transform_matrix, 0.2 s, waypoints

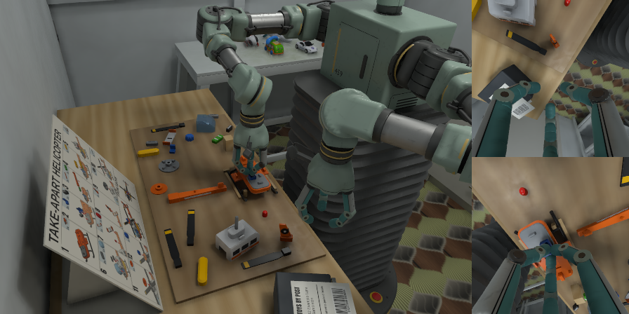R 404 38 85, -1 0 -100, 51 -86 0, 2, tips 0 -8 146, 7 4 146, -9 7 146. L 364 316 158, 1 0 -100, -56 -83 0, 38, tips 0 27 147, 23 -14 147, -23 -13 147. Base. Camera 734 745 686, -31 -75 -58, -93 37 2
right matrix: 0.858 0.514 -0.007 0.404 0.514 -0.858 -0.003 0.038 -0.007 -0.001 -1.000 0.085; gripper: 0.002; thumb: 0.000 -0.008 0.146; index: 0.007 0.004 0.146; middle: -0.009 0.007 0.146
left matrix: 0.831 -0.556 0.007 0.364 -0.556 -0.831 -0.002 0.316 0.007 -0.002 -1.000 0.158; gripper: 0.038; thumb: 0.000 0.027 0.147; index: 0.023 -0.014 0.147; middle: -0.023 -0.013 0.147
base: 0.000 0.000 0.000

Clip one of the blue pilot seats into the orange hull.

right matrix: 0.859 0.512 -0.007 0.403 0.512 -0.859 -0.001 0.038 -0.006 -0.003 -1.000 0.079; gripper: 0.000; thumb: 0.001 -0.004 0.144; index: 0.004 0.003 0.144; middle: -0.003 0.002 0.143
left matrix: 0.834 -0.552 0.009 0.364 -0.552 -0.834 -0.002 0.315 0.008 -0.003 -1.000 0.158; gripper: 0.037; middle: -0.023 -0.014 0.147
